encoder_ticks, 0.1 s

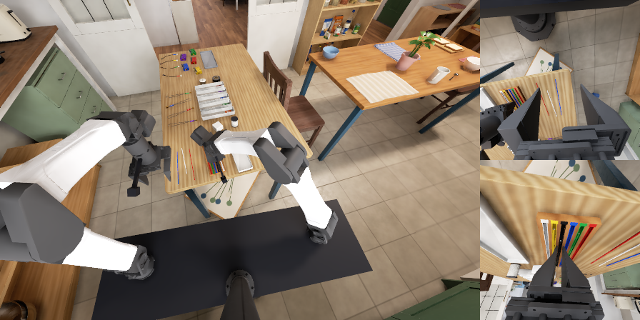R joints 44 43 83 27 108 31, 449 34 26, 53 8 -85, -15 99 0, 9. L joints 13 6 102 72 91 14, 312 236 161, 2 2 -100, -3 100 2, 75. Camera 22 -12 692, 52 -9 -85, -17 -99 0
2550,2537,2988,2356,3274,2402,9,2193,2114,3204,2864,3089,2211,75

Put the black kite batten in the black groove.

2550,2537,2987,2360,3274,2402,24,2193,2114,3204,2864,3089,2211,75
